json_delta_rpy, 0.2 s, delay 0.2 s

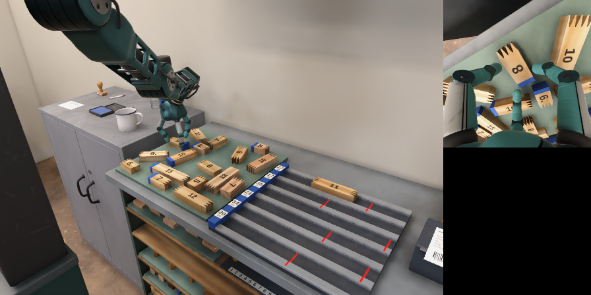R 508 316 51, 6 1 -100, 56 -83 2, 61, tips 0 -39 153, 34 19 152, -33 19 152. Base. Camera -180 -561 579, 64 61 -46, 67 -74 -5

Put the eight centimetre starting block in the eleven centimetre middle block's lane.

{"arm": {"position": {"x": -0.2, "y": -0.5, "z": -2.7}, "grip": 0.42}}
